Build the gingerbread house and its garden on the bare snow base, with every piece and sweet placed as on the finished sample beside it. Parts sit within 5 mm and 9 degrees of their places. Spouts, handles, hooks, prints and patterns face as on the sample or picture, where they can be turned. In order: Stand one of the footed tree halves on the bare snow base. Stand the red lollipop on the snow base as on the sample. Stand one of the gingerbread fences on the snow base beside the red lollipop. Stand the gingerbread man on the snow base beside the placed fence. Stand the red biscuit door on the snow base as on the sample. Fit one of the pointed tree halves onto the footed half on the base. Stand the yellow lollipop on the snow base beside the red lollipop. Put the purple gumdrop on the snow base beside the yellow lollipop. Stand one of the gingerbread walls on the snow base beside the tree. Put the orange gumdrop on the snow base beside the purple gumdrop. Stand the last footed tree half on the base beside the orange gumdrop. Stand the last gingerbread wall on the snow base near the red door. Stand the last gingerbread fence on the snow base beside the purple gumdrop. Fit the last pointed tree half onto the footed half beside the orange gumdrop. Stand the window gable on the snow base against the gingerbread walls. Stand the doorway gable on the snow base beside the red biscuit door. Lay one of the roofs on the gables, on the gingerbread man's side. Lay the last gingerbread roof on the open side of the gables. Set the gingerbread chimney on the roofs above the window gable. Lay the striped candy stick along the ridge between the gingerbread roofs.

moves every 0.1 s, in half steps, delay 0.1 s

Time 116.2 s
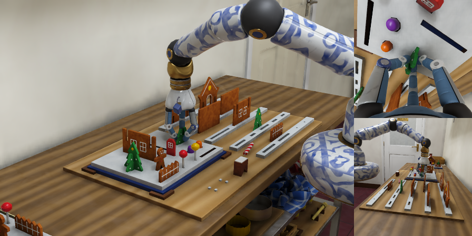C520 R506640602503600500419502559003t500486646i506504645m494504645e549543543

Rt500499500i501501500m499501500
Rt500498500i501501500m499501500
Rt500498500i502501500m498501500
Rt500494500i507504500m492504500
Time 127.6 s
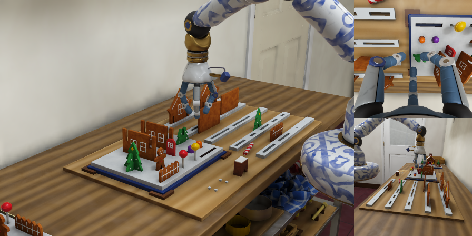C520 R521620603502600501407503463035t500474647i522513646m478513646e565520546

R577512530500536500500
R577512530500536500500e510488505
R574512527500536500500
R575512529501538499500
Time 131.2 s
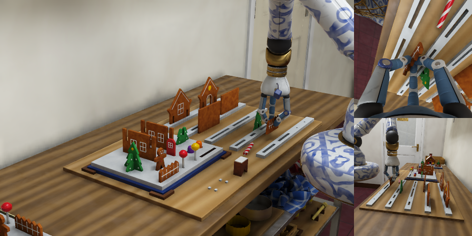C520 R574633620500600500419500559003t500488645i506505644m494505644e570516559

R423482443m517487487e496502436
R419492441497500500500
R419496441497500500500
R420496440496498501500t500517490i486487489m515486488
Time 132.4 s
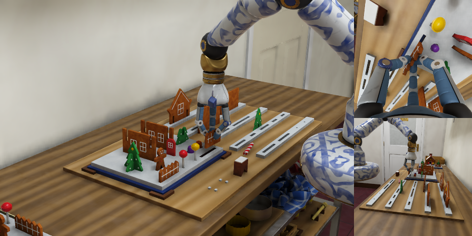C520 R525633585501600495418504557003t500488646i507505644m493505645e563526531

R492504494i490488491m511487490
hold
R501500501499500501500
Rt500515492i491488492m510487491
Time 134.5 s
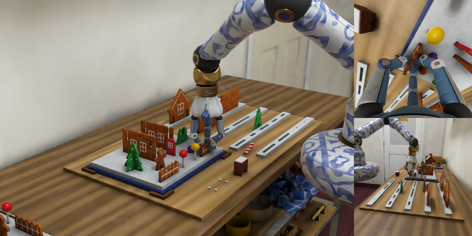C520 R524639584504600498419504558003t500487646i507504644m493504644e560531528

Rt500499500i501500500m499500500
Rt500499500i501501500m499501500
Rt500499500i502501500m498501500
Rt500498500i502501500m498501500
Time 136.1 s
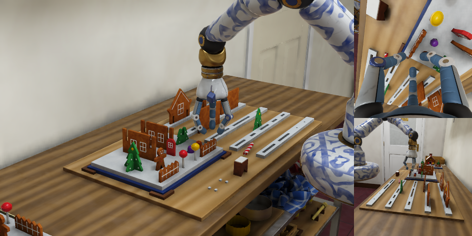C520 R530626592503600499418503557035t500474647i522513646m477513646e565523532

R562488582e501484548
R563494583500498500500e501488554
R562496582501498501500e501492557
R562496582501498501500e499494558
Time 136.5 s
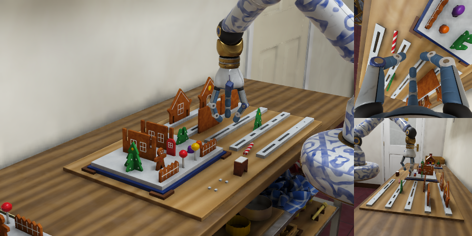C520 R543625609502600499417502556036t500474647i522513646m477513646e565520544

R562498582501498501500
R560500583501498501500
R560502583503496500500
R562502582e500508565
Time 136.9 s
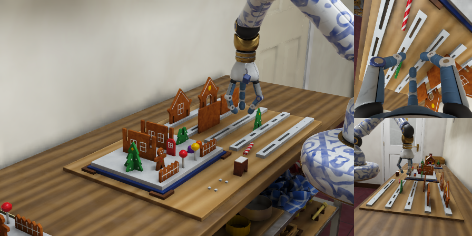C520 R557625627501600499416501555036t500474647i522513646m477513646e566520558

R560502580501498501500e500510565
R552502569e505510558
R542502554501498501500e507508546
R521500529
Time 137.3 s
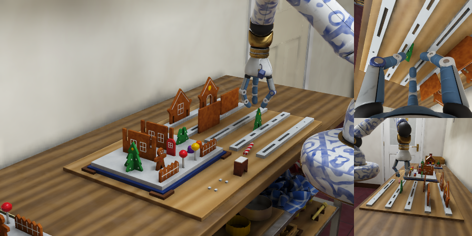C520 R568625642500600499415500553036t500474647i522513646m477513646e567522571

R507500510
hold
hold
R500508500500504500500t500503500i498499500m502499500
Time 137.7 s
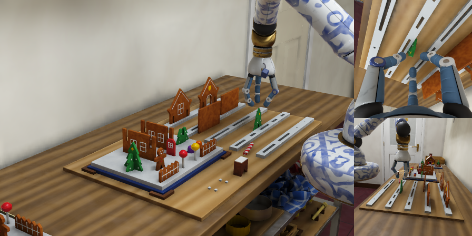C520 R569625643500600500415500553036t500474647i522513646m477513646e567522572

R500518500500508500500t500505500i496498500m504498500
R499526501500508500500
R500530500t500505500i494497500m506497500
R500532500t500505500i491494500m509495500
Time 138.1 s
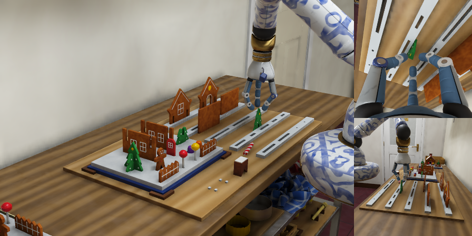C520 R569630643500600500418500557026t500480647i518511647m481511646e565524574

R500530500t500505500i492495500m509495500
R500518500t500505500i496497500m504497500
Rt500505500i497498500m503498500
Rt500505498i493496497m506496497
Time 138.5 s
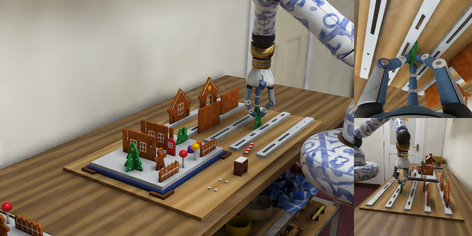C520 R569634643500600500418500557011t500486647i512507647m488507647e564526576

Rt500511494i484491491m515491491
Rt500516491i480488486m520488486
R500498500t500514492i485490489m516491489
R499484499i488491491m513491492
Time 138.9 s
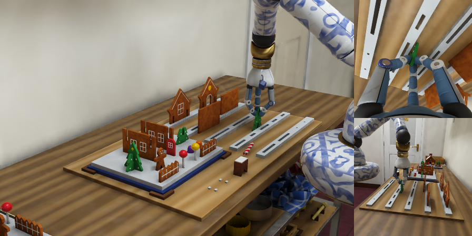C520 R569634643500600500418500557003t500487646i506505645m493505644e564526576

R497470497500498500500t500512493i488491492m512491492
R489466491501490499500i486491491m514491491
R475470482501482499500
R461474473500474500500e501488466
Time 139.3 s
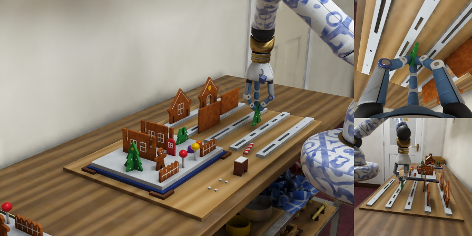C520 R566628641500600501414500551003t500487646i506505645m493505645e566522571

R453474467500466500500
R448476464499462499500
R446478462499462499500
R448480464500464500500
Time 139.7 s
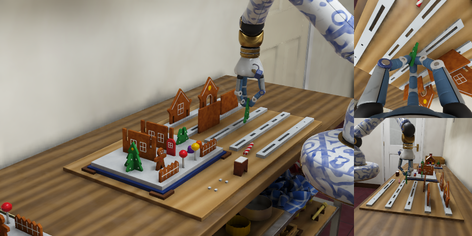C520 R556623634501600500404501527003t500487646i506505645m493505645e567520564

R448480464500464500500
R448480464500462500500
R448482464500462500500
R448482464500462500500e498498474
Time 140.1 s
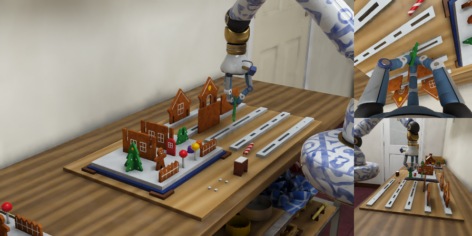C520 R544619626501600501400501500003t500487646i506505645m493505645e568517558

R448482464499462499500e495500477
R448484464499464499500
R448484464500464500500
R448484464500462500500
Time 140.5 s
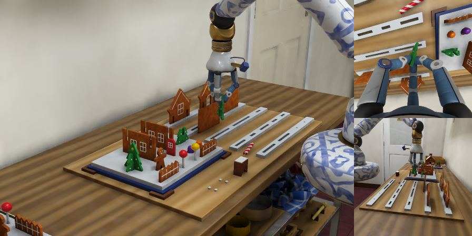C520 R533615619502600501404502472003t500487646i506505645m493505645e568517554

R446484462500462500500
R448486464500462500500
R448488464500462500500
R448490464500462500500
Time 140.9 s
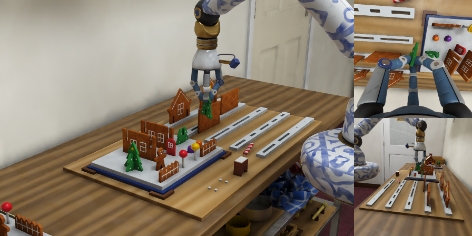C520 R521612611502600502416503446003t500487646i506505645m493505645e567518552

R448494464500464500500
R448500464500464500500e485516489
R448508464500464500500t500513494i486490490e482520489
R456518470500468500500e482520495
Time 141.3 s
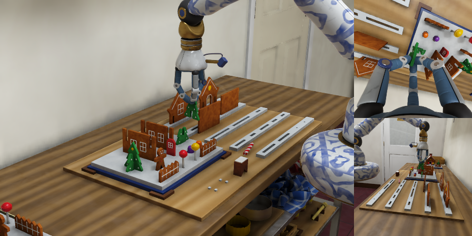C520 R510612603503600503433504426003t500487646i506505645m493505645e564521550

R468522477499476501500e485516498
R484514488499486501500
R493504495t500512494i488491491m512492492
R500500500t500511494i489492492
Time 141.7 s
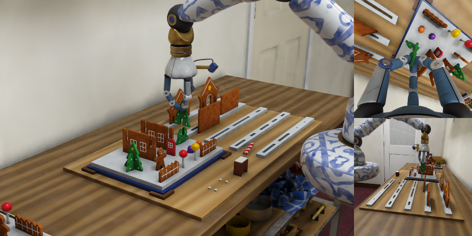C520 R505615600502600503443503418003t500487646i506505645m493505645e562523549

Rt500511495i489493493m511493493
Rt500510495i490493493m510493494
R500504500503500497500
R499506501505498493500
R499508501505498493500i491493494m510494494
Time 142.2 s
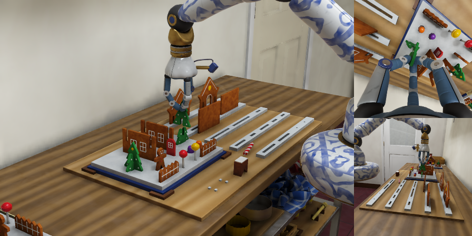C520 R505616600503600504443505418004t500487646i507505645m493505645e561524549

R500508500t500509495
R501510499
R501514499
R501520501
